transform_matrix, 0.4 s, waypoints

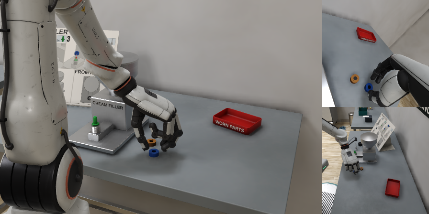R 485 105 40, 0 0 -100, 73 -69 0, 32, tips 21 40 176, 34 93 178, 9 94 177, -14 57 94, -30 56 85. Base. Camera -225 -498 566, 71 58 -40, 64 -77 1
matrix: 0.688 0.725 -0.003 0.485 0.725 -0.688 -0.004 0.105 -0.005 0.001 -1.000 0.040; gripper: 0.032; thumb: 0.021 0.040 0.176; index: 0.034 0.093 0.178; middle: 0.009 0.094 0.177; ring: -0.014 0.057 0.094; little: -0.030 0.056 0.085
base: 0.000 0.000 0.000

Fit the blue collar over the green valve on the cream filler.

matrix: 0.688 0.726 -0.003 0.487 0.726 -0.688 -0.005 0.108 -0.006 0.001 -1.000 0.038; gripper: 0.031; thumb: 0.021 0.041 0.176; middle: 0.009 0.093 0.177; little: -0.030 0.055 0.084
base: -0.001 0.000 0.000
